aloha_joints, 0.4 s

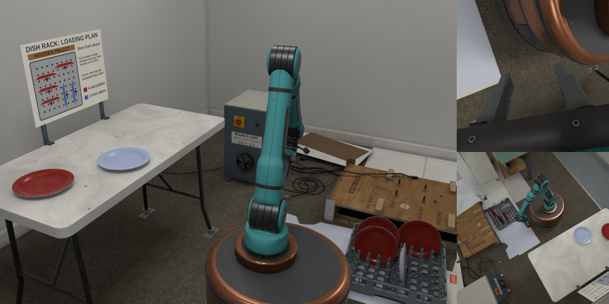R joints 73 12 132 3 65 -88, 197 -403 600, -10 47 -88, -21 85 48, 52. Base. Camera -659 1268 1574, 53 -74 -42, -81 -59 0
[1.269, 0.206, 2.298, 0.052, 1.129, -1.542, 0.47, 0.000, 0.000, 0.000]

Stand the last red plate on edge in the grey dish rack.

[1.084, 0.108, 2.302, 0.178, 1.310, -1.409, 0.47, 0.000, 0.000, 0.000]
